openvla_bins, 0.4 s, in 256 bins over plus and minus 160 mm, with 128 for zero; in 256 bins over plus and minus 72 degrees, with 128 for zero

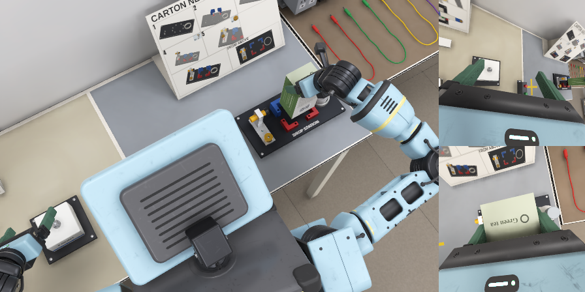R 238 -183 1303, -28 -11 95, 86 -47 20, 84. L -436 179 1054, -3 -47 88, 87 -44 -20, 110. Base. Camera 1331, 0 -38 -93

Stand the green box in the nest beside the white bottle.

128 129 132 128 128 128 189 128 128 128 128 128 128 255 128 128 128
